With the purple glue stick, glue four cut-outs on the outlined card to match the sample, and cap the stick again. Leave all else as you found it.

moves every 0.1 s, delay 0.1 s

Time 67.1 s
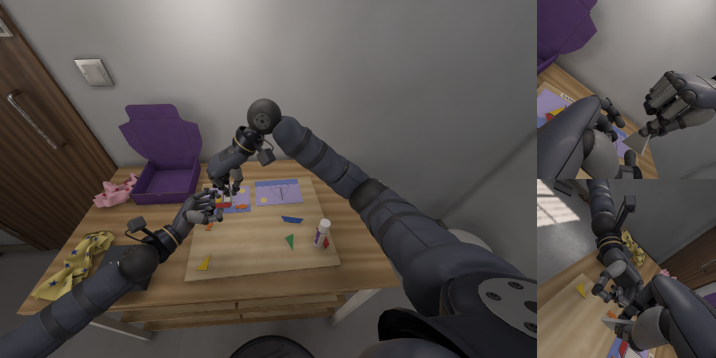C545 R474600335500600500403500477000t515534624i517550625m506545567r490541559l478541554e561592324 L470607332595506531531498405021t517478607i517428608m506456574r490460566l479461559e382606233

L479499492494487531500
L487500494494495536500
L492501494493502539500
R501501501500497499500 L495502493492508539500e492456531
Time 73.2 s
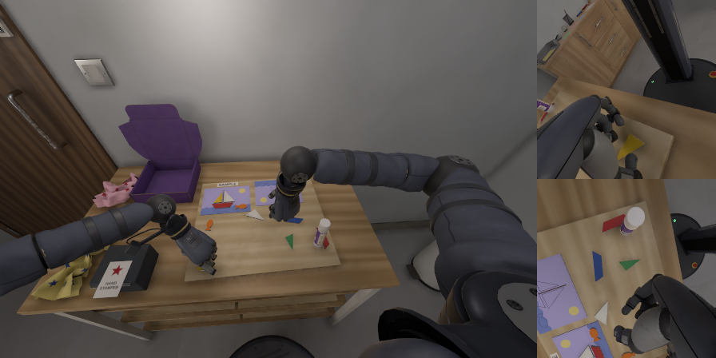C545 R506616341457566561538575445008t515530625i515564625m507544574r490541566l478539560e592572321 L451654308500600500416500554027t516482607i517424608m506457574r490460566l479461559e386579268

R511485499487541496500e486495508
R512487500487541498500e494497504
R512489501487541500500e500497501
R513490501487541502500
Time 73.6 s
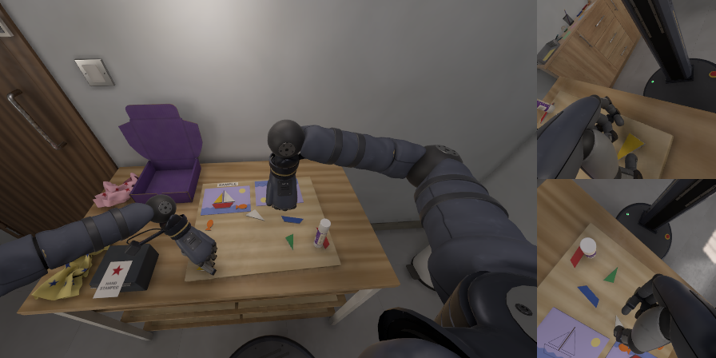C545 R513610341499580560500560420008t515530625i515564625m507544574r490541566l478539560e586570325 L451654308500600500416500554027t516482607i517424608m506457574r490460566l479461559e386579268

R514491502487541504500
R515492502488541507500
R515493502489541508500
R516494501490541509500
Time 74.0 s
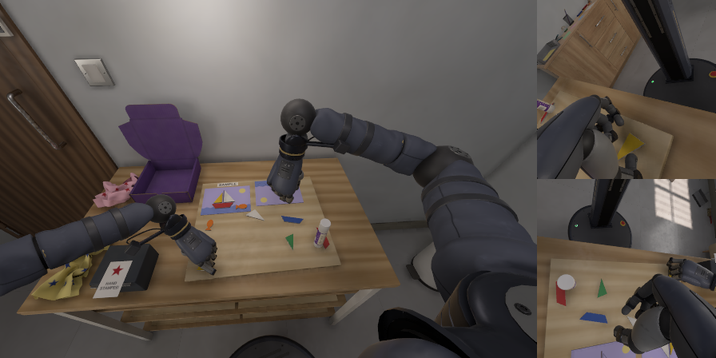C545 R519606341522589539455545423008t515530625i515564625m507544574r490541566l478539560e591569323 L451654308500600500416500554027t516482607i517424608m506457574r490460566l479461559e386579268

R517494501492540511500
R518495501494540512500
R518496501496541513500e540491467
R518498500498541513500
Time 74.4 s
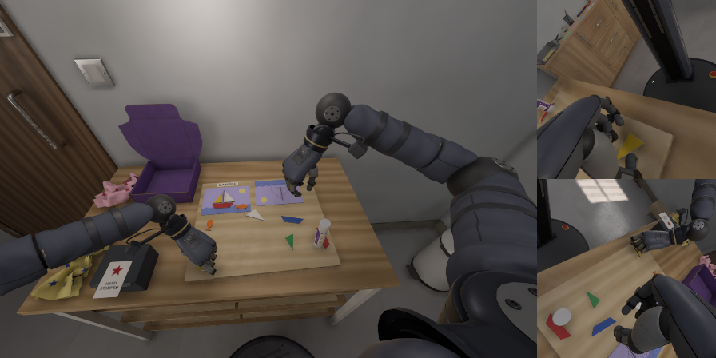C545 R527604340522597509409524466008t515530625i515564625m507544574r490541566l478539560e605569313 L451654308500600500416500554027t516482607i517424608m506457574r490460566l479461559e386579268

R518499499499540513500
R516501499501536512500
R513503499502529510500
R507503499501518506500
